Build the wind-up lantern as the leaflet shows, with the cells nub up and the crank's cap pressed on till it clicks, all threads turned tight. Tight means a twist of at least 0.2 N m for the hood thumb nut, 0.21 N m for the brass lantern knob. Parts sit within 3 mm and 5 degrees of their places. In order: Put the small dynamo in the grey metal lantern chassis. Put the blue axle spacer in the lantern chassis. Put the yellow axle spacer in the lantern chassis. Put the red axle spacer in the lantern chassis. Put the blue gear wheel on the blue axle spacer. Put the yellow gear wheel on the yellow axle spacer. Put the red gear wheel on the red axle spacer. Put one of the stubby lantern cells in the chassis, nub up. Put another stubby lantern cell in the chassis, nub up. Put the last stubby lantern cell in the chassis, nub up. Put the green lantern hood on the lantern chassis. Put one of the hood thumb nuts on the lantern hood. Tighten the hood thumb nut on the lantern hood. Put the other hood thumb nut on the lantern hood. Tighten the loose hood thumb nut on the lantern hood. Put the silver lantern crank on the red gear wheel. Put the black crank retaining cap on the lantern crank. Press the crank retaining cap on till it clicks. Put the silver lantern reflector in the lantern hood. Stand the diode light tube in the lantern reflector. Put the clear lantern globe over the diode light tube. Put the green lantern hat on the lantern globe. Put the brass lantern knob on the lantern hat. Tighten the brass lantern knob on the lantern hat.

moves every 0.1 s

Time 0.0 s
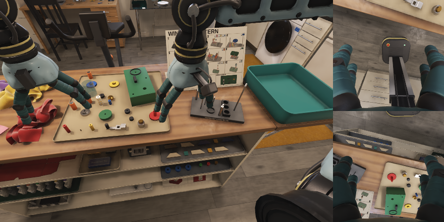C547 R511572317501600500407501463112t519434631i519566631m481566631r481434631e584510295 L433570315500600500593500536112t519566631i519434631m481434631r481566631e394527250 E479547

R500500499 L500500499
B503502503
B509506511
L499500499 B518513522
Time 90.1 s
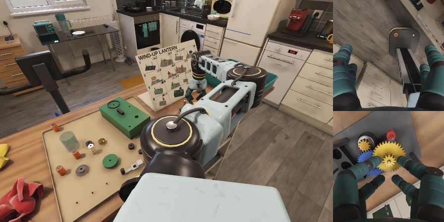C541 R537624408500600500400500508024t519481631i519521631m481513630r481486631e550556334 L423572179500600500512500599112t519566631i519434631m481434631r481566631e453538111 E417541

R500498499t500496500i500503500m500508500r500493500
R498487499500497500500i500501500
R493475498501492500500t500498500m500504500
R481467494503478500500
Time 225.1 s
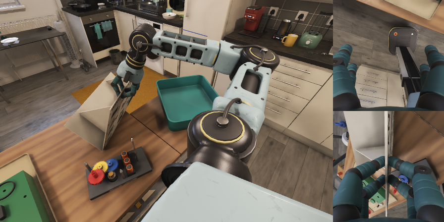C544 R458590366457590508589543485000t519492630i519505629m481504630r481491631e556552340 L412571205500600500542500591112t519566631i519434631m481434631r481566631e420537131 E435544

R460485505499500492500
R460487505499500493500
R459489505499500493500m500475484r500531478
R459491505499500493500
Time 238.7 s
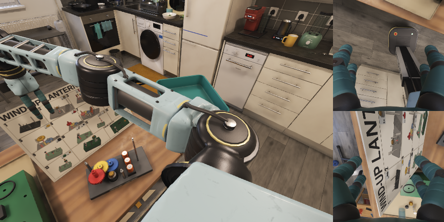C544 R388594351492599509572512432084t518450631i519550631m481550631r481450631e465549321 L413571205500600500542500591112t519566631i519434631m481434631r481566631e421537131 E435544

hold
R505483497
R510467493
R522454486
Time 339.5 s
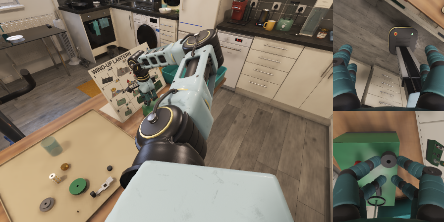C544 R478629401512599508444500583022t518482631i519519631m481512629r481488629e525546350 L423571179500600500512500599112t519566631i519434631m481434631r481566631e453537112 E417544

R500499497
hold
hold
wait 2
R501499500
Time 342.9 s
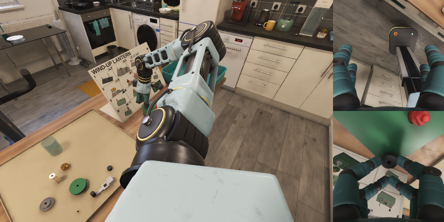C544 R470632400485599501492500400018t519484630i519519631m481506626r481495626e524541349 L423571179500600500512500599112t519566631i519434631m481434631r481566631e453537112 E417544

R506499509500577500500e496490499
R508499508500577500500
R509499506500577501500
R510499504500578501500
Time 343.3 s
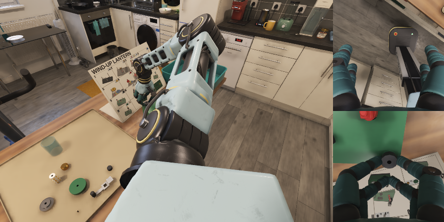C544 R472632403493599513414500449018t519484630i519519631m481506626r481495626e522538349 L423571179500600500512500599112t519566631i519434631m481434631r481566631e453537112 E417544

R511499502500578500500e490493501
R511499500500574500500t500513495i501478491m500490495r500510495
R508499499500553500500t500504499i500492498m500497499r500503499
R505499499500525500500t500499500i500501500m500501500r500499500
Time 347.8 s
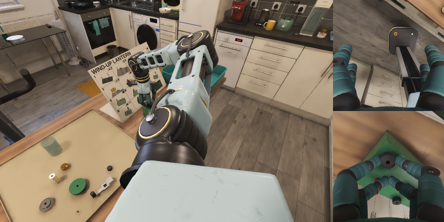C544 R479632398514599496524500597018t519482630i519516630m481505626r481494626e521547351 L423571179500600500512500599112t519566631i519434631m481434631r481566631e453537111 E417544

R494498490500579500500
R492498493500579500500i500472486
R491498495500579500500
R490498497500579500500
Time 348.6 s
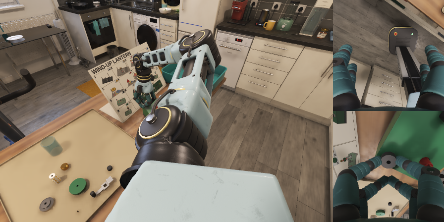C544 R473632395494599486591500459018t519483630i519517631m481504627r481494627e523546350 L423571179500600500512500599112t519566631i519434631m481434631r481566631e453537112 E417544

R494498508500579501500
R496498509500579500500e505489496
R498498510500579500500e503490497
R501499510500579500500e502490497
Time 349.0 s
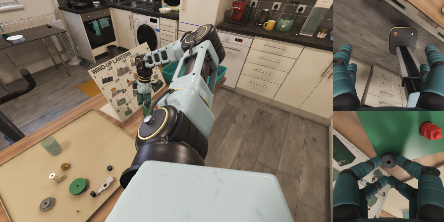C544 R470632398486599497517500401018t519484630i519517631m481504627r481494627e524543350 L423571179500600500512500599112t519566631i519434631m481434631r481566631e453537112 E417544

R503499510500579500500e499489498
R505498509500579500500e496489499
R507498508500579500500
R509499506500579500500
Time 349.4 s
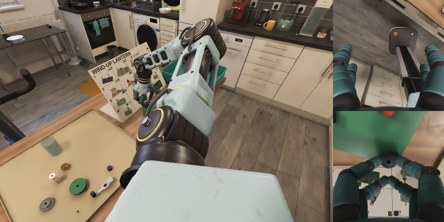C544 R471632402489599509435500424018t519484630i519517631m481504627r481494627e523540349 L423571179500600500512500599112t519566631i519434631m481434631r481566631e453537112 E417544

R510499505500579500500
R511499502500579500500
R511499500501575500500t500513495i500477490m500489494r500512494e490496502
R509499499501554500500t500505498i500492497m500496498r500504498
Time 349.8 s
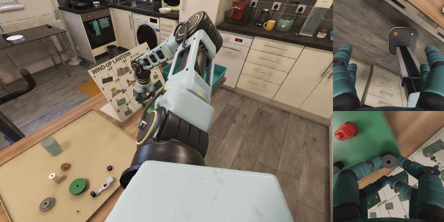C544 R474632403500599514400500499018t519483630i519517631m481505627r481494627e520537349 L423571179500600500512500599112t519566631i519434631m481434631r481566631e453537112 E417544

R505498499501526500500t500499500i500501500m500501500r500499500
R500499498500487500500t500497500i500503500m500503500r500497500
R495499496500455500500t500496500i500505500m500505500r500495500
R494500493500434500500t500493500i500506500m500513502r500489502
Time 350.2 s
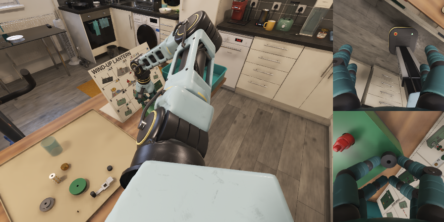C544 R475632403501599515400500505025t519480630i519521631m481508627r481491627e520536349 L423571179500600500512500599112t519566631i519434631m481434631r481566631e453537112 E417544

R494500492500424500500t500496501i500506500m500514504r500488503
R496499492500422500500i500502500m500512503r500490503e514509498
R496499493500421500500r500493502
R497499494500421501500i500499500m500504501
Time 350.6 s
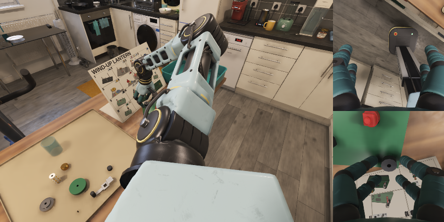C544 R473632401491599511422500437034t519476631i519525631m481520630r481480630e524538348 L423571179500600500512500599112t519566631i519434631m481434631r481566631e453537112 E417544

R498499493500421501500i500499500
R500499493501421501500i500499500m500502501r500498500
R501499493501421501500
R502499493501421500500m500501500e497515504
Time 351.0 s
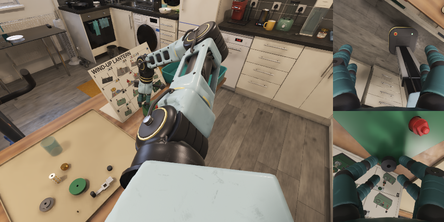C544 R472632399485599499509500400032t519476631i519524631m481524631r481476631e525542349 L423571179500600500512500599112t519566631i519434631m481434631r481566631e453537112 E417544

R503499493500421500500e494516505
R504499494501421500500
R505499495500421500500
R506499496500421500500
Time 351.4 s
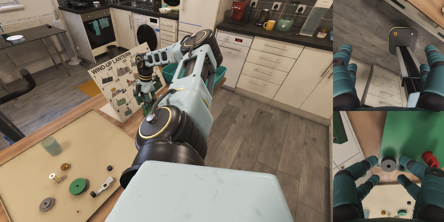C544 R473632397492599488582500443032t519476631i519524631m481524631r481476631e523547350 L423571179500600500512500599112t519566631i519434631m481434631r481566631e453537112 E417544

R507499497500421500500
R507499498500421500500
R507499500500421500500
R507499501500421500500e497505501
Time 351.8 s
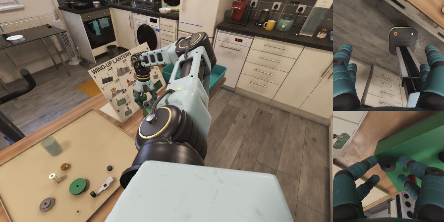C544 R475632396504599485597500526032t519476631i519524631m481524631r481476631e520548352 L423571179500600500512500599112t519566631i519434631m481434631r481566631e453537112 E417544

R506499502500421500500
R505499503500421500500
R504499504500421500500
R505499505500421500500
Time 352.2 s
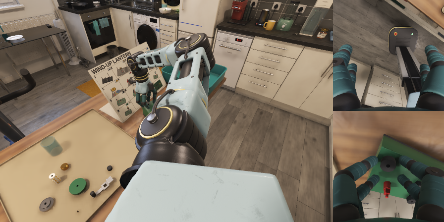C544 R477632398514599494542500591032t519476631i519524631m481524631r481476631e520549352 L423571179500600500512500599112t519566631i519434631m481434631r481566631e453537112 E417544

R505498507500421500500
R504498508500421500500e513496495
R503498509500425500500
R501498506500445500500
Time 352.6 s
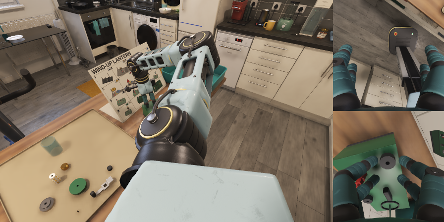C544 R478632401514599506458500591032t519476631i519524631m481524631r481476631e523547351 L423571179500600500512500599112t519566631i519434631m481434631r481566631e453537112 E417544

R501499503500469500500
hold
hold
R501499499
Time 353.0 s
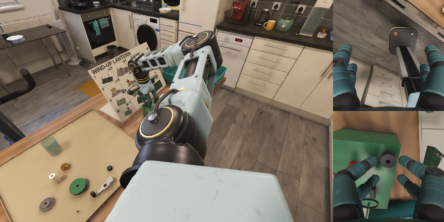C544 R478632402512599509435500576032t519476631i519524631m481524631r481476631e524547350 L423571179500600500512500599112t519566631i519434631m481434631r481566631e453537112 E417544

hold
Rt500512500i500488500m500488500r500511500
R501499499500502500500t500513500
R502499497500515500500t500508500i500489500m500489500r500511500
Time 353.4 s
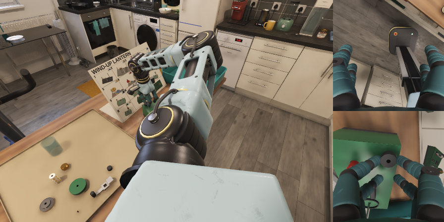C544 R478632402512599509435500576021t519482632i519519632m481517631r481482631e524547350 L423571179500600500512500599112t519566631i519434631m481434631r481566631e453537112 E417544

R503499495500538500500t500504497i500494497m500497498r500503498
R504500492500559500500t500511494i500483492m500489494r500511494
R503500490500572500500t500518491i500473486m500480488r500520489
R502499488500577500500t500520491i500473486m500480489r500519489e495503502
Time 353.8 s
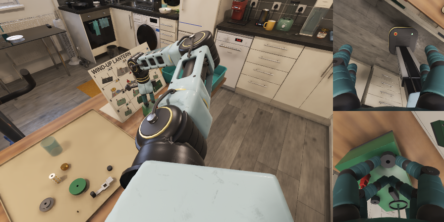C544 R479632399515599501492500600018t518482631i519517631m481505626r481494626e522547351 L423571179500600500512500599112t519566631i519434631m481434631r481566631e453537112 E417544

R499499488500579500500t500521491i500472486r500515492e497504501
R497499489500579500500e498504501
R495498490500579500500e498501501
R493498492500579500500
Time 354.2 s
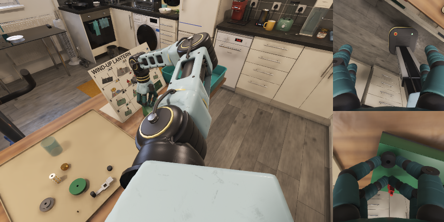C544 R478632396511599490563500578018t518483631i519517631m481505626r481494626e521548351 L423571179500600500512500599112t519566631i519434631m481434631r481566631e453537112 E417544

R491498494500579500500
R490498496500579500500e504500499
R490498498500579500500
R490499501500579500500
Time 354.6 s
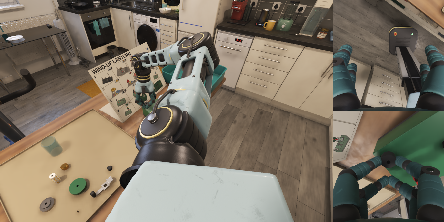C544 R474632395499599485600500491018t518483631i519517631m481505626r481494626e522548351 L423571179500600500512500599112t519566631i519434631m481434631r481566631e453537112 E417544

R491499503500579500500
R492498505500579500500
R493498507500579501500
R495498509500579501500e507491496
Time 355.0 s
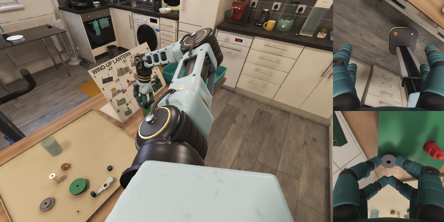C544 R471632396488599491557499418018t518483631i519517631m481505626r481494626e524546350 L423571179500600500512500599112t519566631i519434631m481434631r481566631e453537112 E417544

R498499510500579501500e505491497
R500499510500579500500e503490497
R502499510500579500500e499488498
R504499510500579500500i499471485e497487498
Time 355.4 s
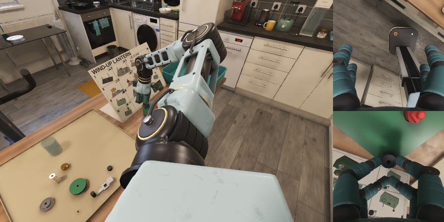C544 R470632400485599502485500401018t518483631i519517631m481505626r481494626e525542349 L423571179500600500512500599112t519566631i519434631m481434631r481566631e453537112 E417544

R507498509500579500500e495488499
R509498507500579500500e493489500
R510499505500579500500e492491500
R511499503500579500500
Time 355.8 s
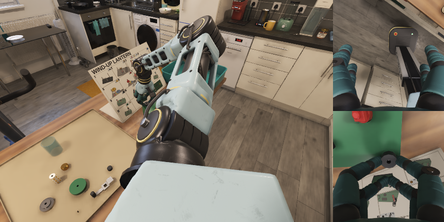C544 R473632403494599513409500458018t518484631i519517631m481505626r481494626e523539349 L423571179500600500512500599112t519566631i519434631m481434631r481566631e453537111 E417544

R512499501500579500500
R510499500500566500500t500510497i500484494m500492497r500507497
R507499499500542500500t499500500i500501500m500500501r500500501
R502499498500506500500t500498500i500502500m500502500r500498500
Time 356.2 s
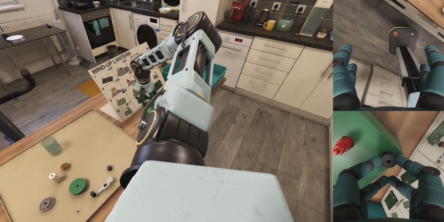C544 R476632403503599514403500523021t518482631i519519631m481506627r481493627e520537350 L423571179500600500512500599112t519566631i519434631m481434631r481566631e453537112 E417544

R497499497500469500500t500496500i500504500m500504500r500496500
R494500495500442500500t501494500i500506500m500510501r500491501
R494500492501428500500m500512503r500488503e514504497
R495499491501423500500m500512503r500489503
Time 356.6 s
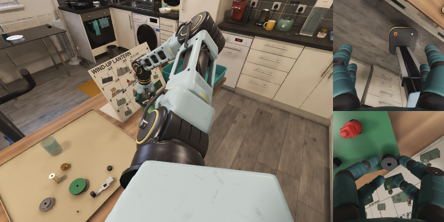C544 R474632402495599514406500465032t519476631i519525631m481516629r481484629e522537349 L423571179500600500512500599112t519566631i519434631m481434631r481566631e453537112 E417544

R496498492501422501500i500500499m500509503r500491503
R497499493500421500500i500499500
R498499494500421500500i500499500
R498500494500421500500m500502500r500498500
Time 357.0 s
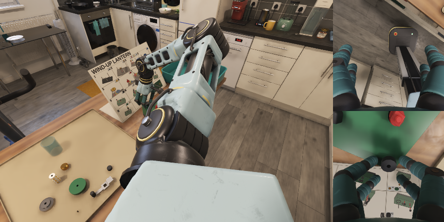C544 R472632400486599505466500406032t519476631i519524631m481523631r481477631e525540348 L423571179500600500512500599112t519566631i519434631m481434631r481566631e453537112 E417544

R499499493500421501500e502517503
R501499493501421501500
R503499493501421501500
R504499494501421500500
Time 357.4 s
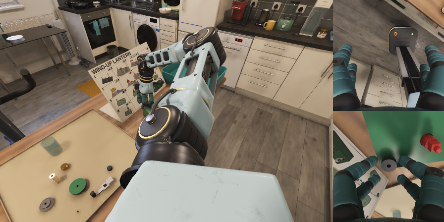C544 R472632398487599493550500413032t519476631i519524631m481524631r481476631e525545349 L423571179500600500512500599112t519566631i519434631m481434631r481566631e453537112 E417544

R505499494500421500500
R505499495500421500500
R506499496500421500500
R507499498501421500500e492509504
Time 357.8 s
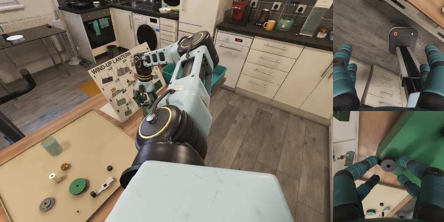C544 R474632396498599485598500483032t519476631i519524631m481524631r481476631e522547351 L423571179500600500512500599112t519566631i519434631m481434631r481566631e453537112 E417544

R507499499500421500500
R507498501500421500500
R507499502500421500500
R505499503500421500500
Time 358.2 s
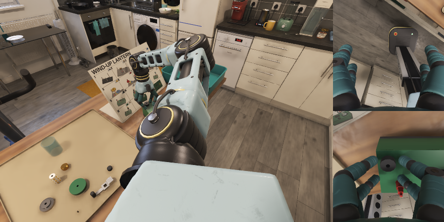C544 R476632397508599488583500556032t519476631i519524631m481524631r481476631e520549352 L423571179500600500512500599112t519566631i519434631m481434631r481566631e453537112 E417544

R504499504500421500500
R504499505500421500500e507499497
R505498505500421500500
R505498506500421500500
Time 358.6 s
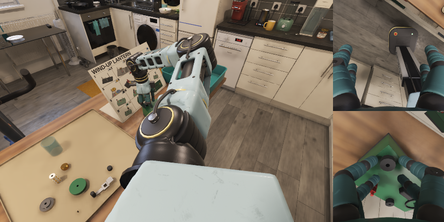C544 R478632399515599500500500600032t519476631i519524631m481524631r481476631e521549351 L423571179500600500512500599112t519566631i519434631m481434631r481566631e453537112 E417544

R504498508500421500500
R503498508500434500500
R501499505500457500500
hold
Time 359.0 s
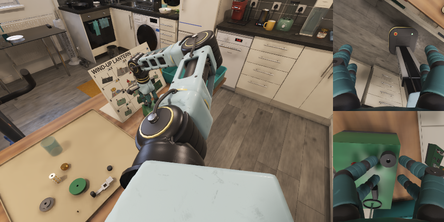C544 R478632402512599509440500580032t519476631i519524631m481524631r481476631e524547350 L423571179500600500512500599112t519566631i519434631m481434631r481566631e453537112 E417544

hold
hold
hold
R501499499500502500500t500506500i500494500m500494500r500505500
R501499499500506500500t500512500i500488500m500488500r500512500
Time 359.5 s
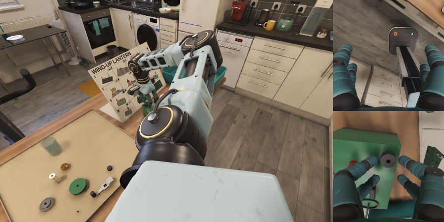C544 R478632402512599509435500576032t519476631i519524631m481524631r481476631e524547350 L423571179500600500512500599112t519566631i519434631m481434631r481566631e453537112 E417544

R503499496500526500500t500512500i500488500m500488500
R504499493500549500500t500501499i500497499m500498499r500502499e496505502
R504500490500567500500t500508495i500487493m500491495r500509495
R502500489500576500500t500515492i500476487m500482490r500518490
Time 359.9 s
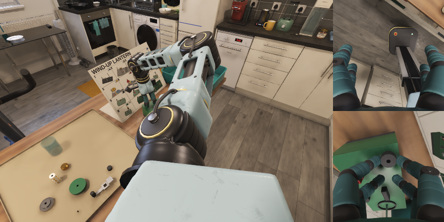C544 R479632400514599504471501596020t519482631i519518631m481513630r481486630e523548351 L423571179500600500512500599112t519566631i519434631m481434631r481566631e453537112 E417544

R500499489500578500500t500517492i500473486m500479488r500521489
R498498488500579500500t500519492i500472486m500483491r500516491
R496498489500579500500i500473487m500486493r500514493
R494498491500579500500e500501500
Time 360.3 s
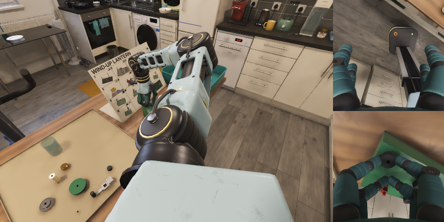C544 R478632397512599491554500584018t519483630i519517630m481505626r481494626e521548351 L423571179500600500512500599112t519566631i519434631m481434631r481566631e453537112 E417544

R492498493500579500500e502503500
R491498495500579500500
R490498497500579500500
R490499499500579500500
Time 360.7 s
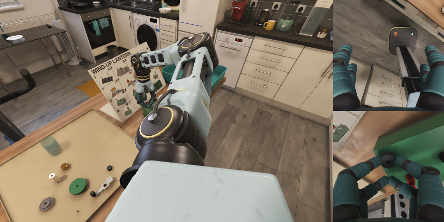C544 R475632395502599485599500513018t518483630i519517631m481505627r481494626e522548351 L423571179500600500512500599112t519566631i519434631m481434631r481566631e453537112 E417544

R490499502500579500500
R491499504500579500500
R493498506500579500500e507493497
R494498508500579500500t500518493i500471486m500486492e508493496
